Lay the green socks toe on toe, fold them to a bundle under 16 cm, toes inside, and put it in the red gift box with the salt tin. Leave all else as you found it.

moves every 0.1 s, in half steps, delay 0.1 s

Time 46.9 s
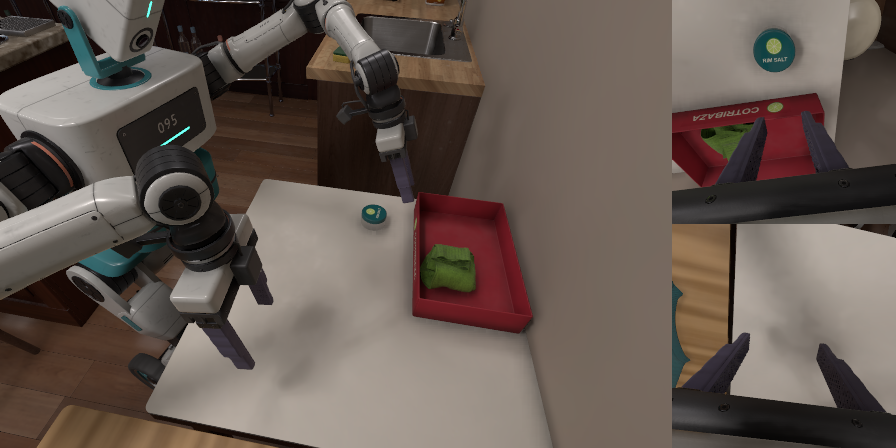C544 R480617314517598498511500599090e402566284 L549619400537593494516500599048e495548473

L484504504500500500540
L463510507500500500540
L440518510500500500540
L426524512500500500534
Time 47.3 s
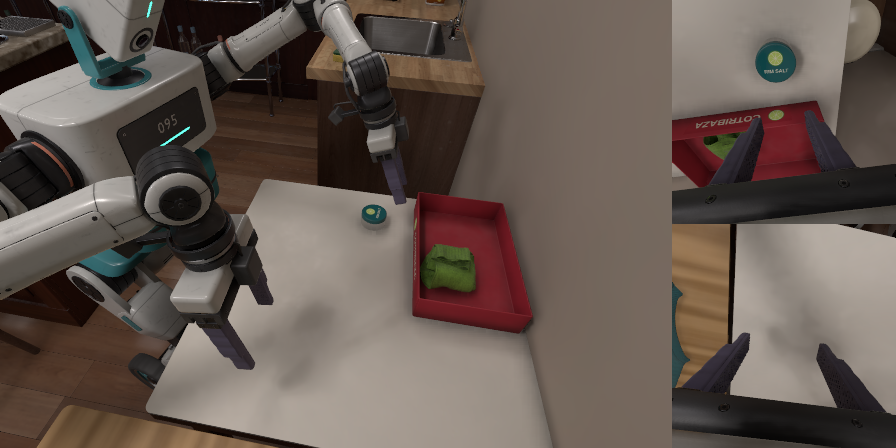C544 R480617314517598498511500599090e402566284 L541622402537593494516500599077e494547477

L425534515
L436542512e495494512
L467544505
L496538500
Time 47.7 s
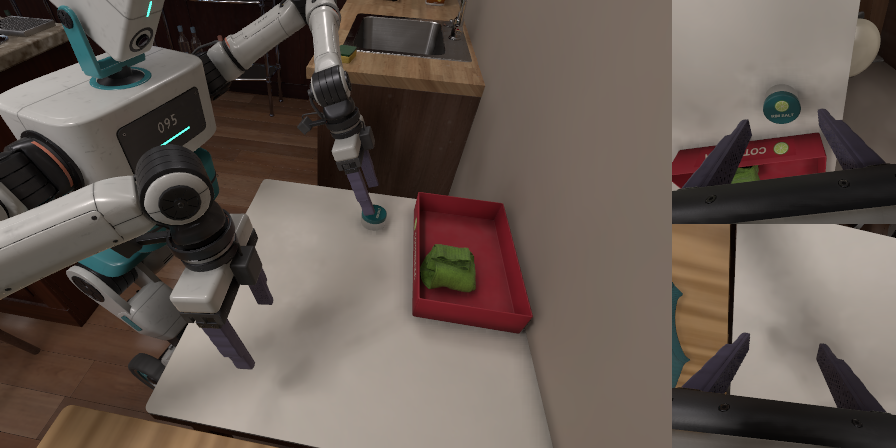C544 R480617314517598498511500599090e402566284 L528630404537592494516500599090e493547480

L504524500
hold
hold
hold
L508518498
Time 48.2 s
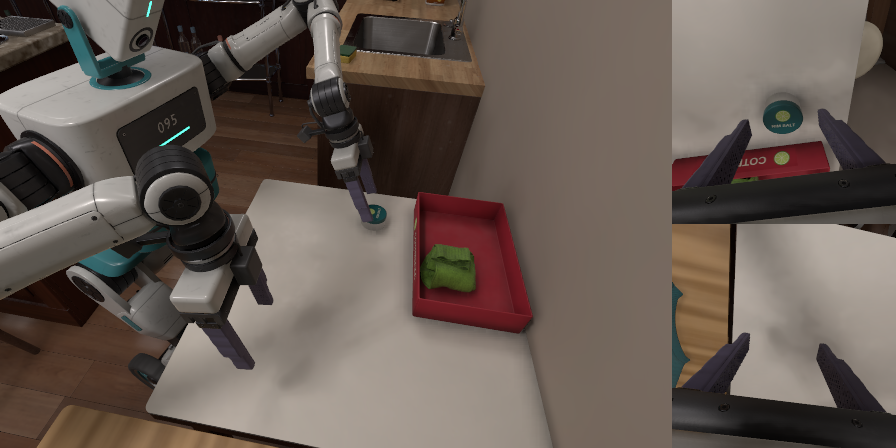C544 R480617314517598498512500599090e402566284 L529633404537593494516500599090e494548479

L518536496
L521544494
L520540495
L510524497
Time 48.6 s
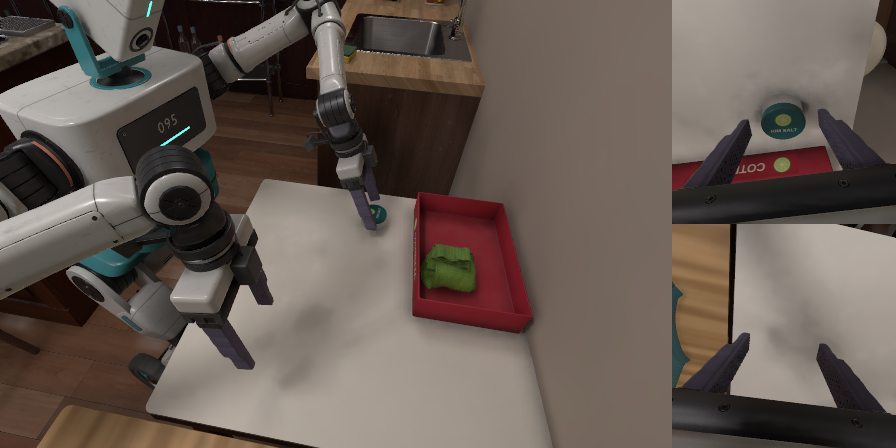C544 R480617314517598498512500599090e402566284 L533640403536593494515500599090e497552476

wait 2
L500500500
hold
L500500500500500500460
L500500500500500500460
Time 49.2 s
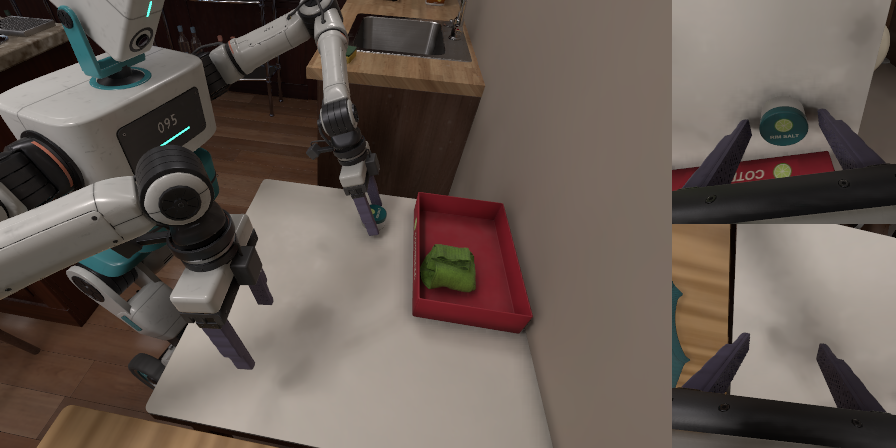C544 R480617314517598498512500599090e402566284 L533642403537593494516500599090e497553476

L500500500500500500460
L500500500500500500464
hold
hold
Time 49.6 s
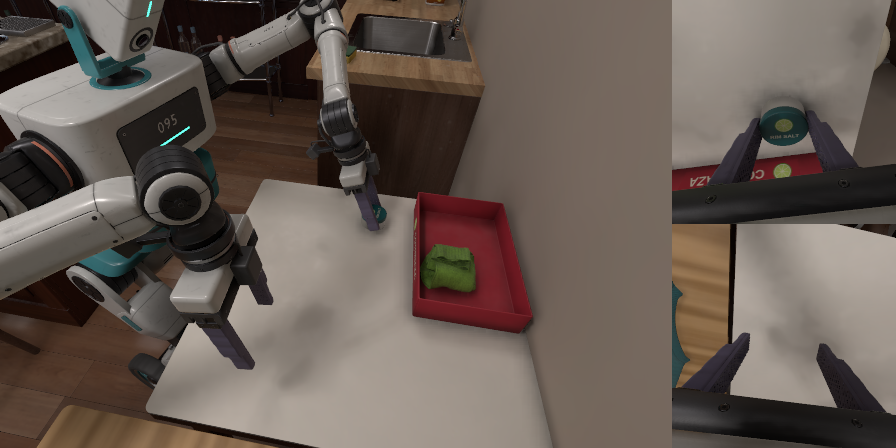C544 R480617314517598498512500599090e402566284 L533642403537593494516500599058e497553476

L500490500
L500474500
L502448499
L503426501e480468510
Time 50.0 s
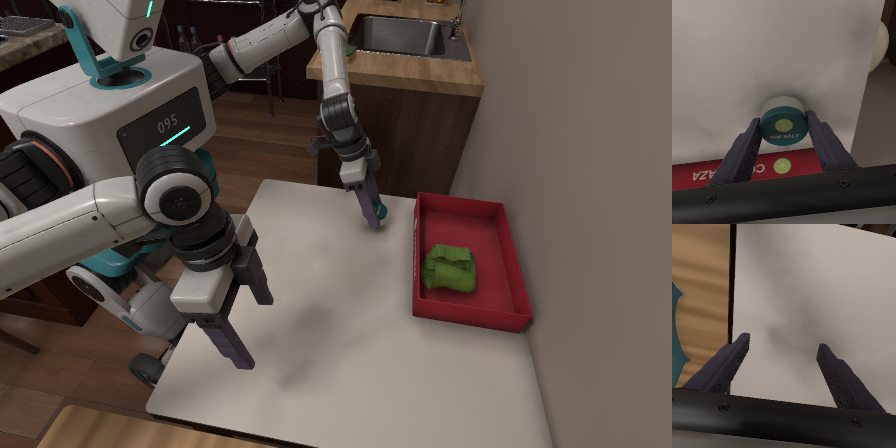C544 R480617314517598498511500599090e402566284 L534636403537593494516500599058e496551477

L514416497
L537422493
L561444492502500499500
L581472488
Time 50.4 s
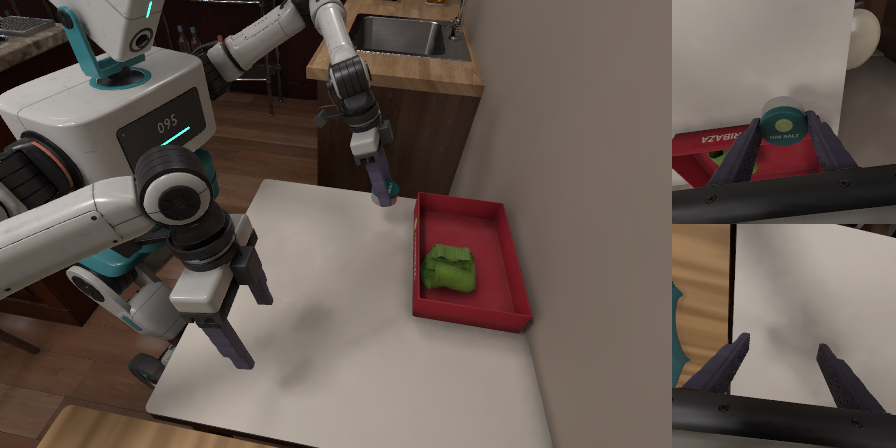C544 R480617314517598498512500599090e402566284 L541620402537593494516500599058e494547476

L591492486
L595502484
L595506484
L591506486
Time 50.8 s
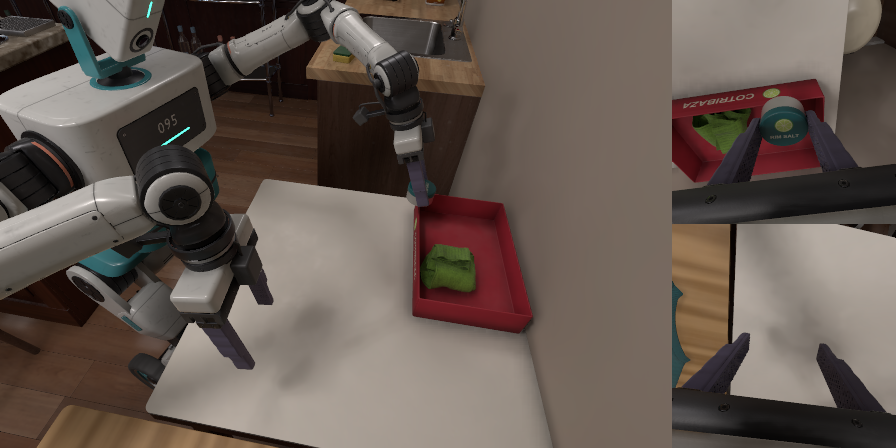C544 R480617314517598498512500599090e402566284 L562620399536593495516500599058e498554466

L579504488
L558504491
L536502496
L514500497
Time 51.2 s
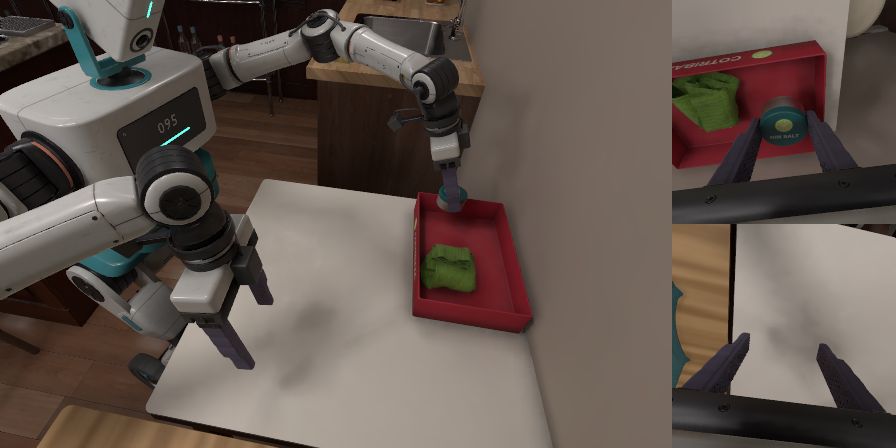C544 R480617314517598498512500599090e402566284 L575621397536593494516500599058e500560457

L504500498499500498500
hold
hold
L500514500
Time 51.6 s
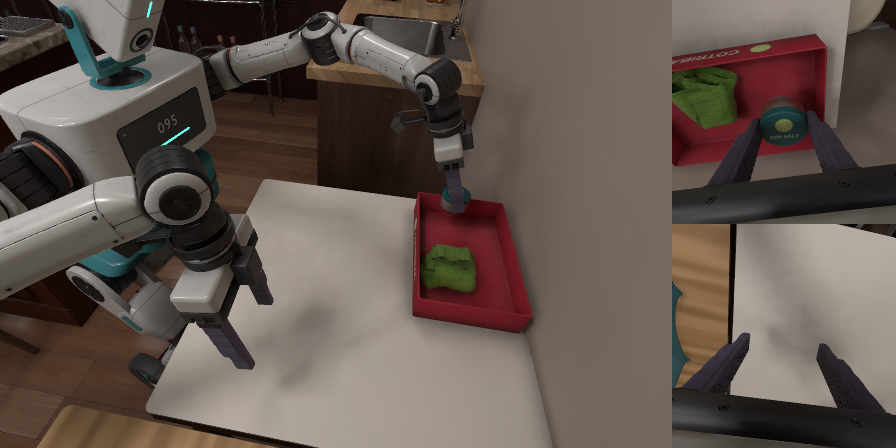C544 R480617314517598498511500599090e402566284 L575621397537593494516500599058e500560457

L500534500e504506503
L498556501e505512506
L497566499
L497564499
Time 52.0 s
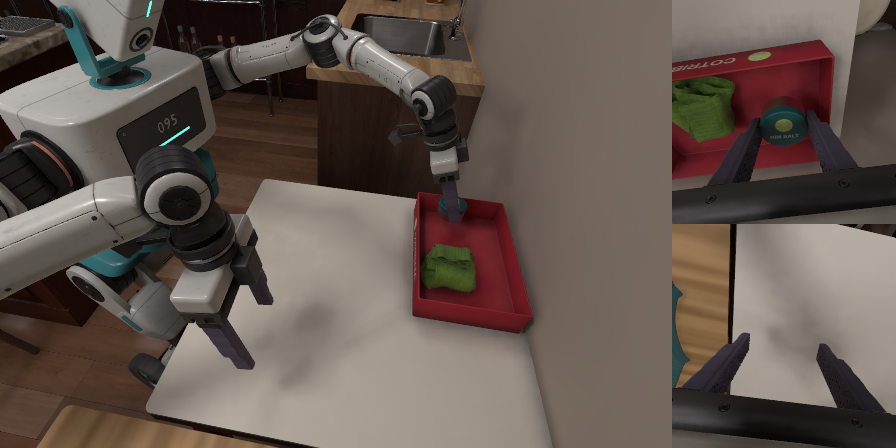C544 R480617314517598498512500599090e402566284 L575632397537593494516500599058e501563457

L497552499
L500538500
L500524500500500500514
L500510500
